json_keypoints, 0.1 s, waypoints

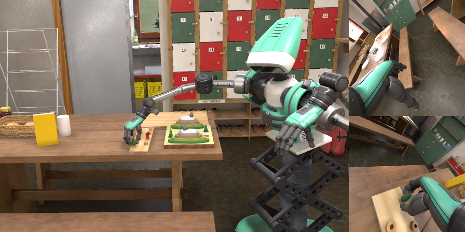R 740 -316 39, 4 2 -100, 94 34 4, 24, tips 15 27 125, 24 66 125, 6 66 125, -10 40 66, -22 39 59. L 374 544 285, -1 0 -100, -100 0 1, 96, tips 15 12 123, 21 -106 124, 4 -106 125, -13 -107 122, -28 -104 102. Base. Camera 987 1407 693, -25 -92 -29, -96 27 -3
{"right": {"points": [735.6, -318.4, 158.5, 719.6, -323.8, 37.7, 760.7, -308.9, 39.6], "thumb": [15.1, 27.3, 124.6], "index": [24.2, 66.4, 125.1], "middle": [6.5, 65.8, 125.3], "ring": [-9.9, 40.0, 65.6], "little": [-21.6, 39.4, 59.4]}, "left": {"points": [375.0, 544.0, 405.0, 315.9, 544.1, 285.5, 431.9, 543.9, 284.4], "thumb": [15.1, 12.0, 123.1], "index": [21.1, -105.7, 124.2], "middle": [4.0, -106.2, 125.3], "ring": [-12.5, -106.9, 121.5], "little": [-28.1, -104.4, 102.2]}, "base": [0.0, 0.0, 0.000]}

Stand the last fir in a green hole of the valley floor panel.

{"right": {"points": [735.2, -318.6, 159.3, 724.7, -322.1, 38.7, 755.8, -310.5, 40.2], "thumb": [15.1, 33.3, 124.6], "index": [24.2, 62.4, 125.0], "middle": [6.5, 60.8, 125.3], "ring": [-10.0, 40.1, 65.7], "little": [-21.3, 39.3, 59.5]}, "left": {"points": [373.7, 544.5, 404.9, 315.7, 544.4, 284.9, 431.7, 544.3, 284.9]}, "base": [-0.1, 0.5, 0.001]}
